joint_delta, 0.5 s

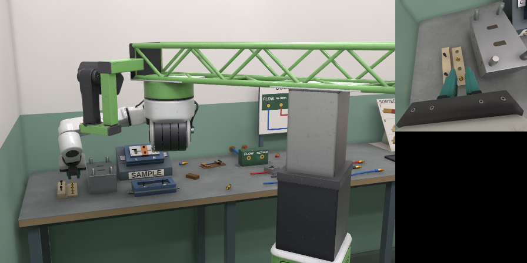R joints 56 90 -100 100 -137 83 97, 900 -173 912, 49 -50 -71, -71 -70 0, 22. Torso joints 381. Base. Camera -327 1020 1455, 47 -85 -22, -88 -48 -1

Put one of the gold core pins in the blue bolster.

R488479484483477485503500 B500500500
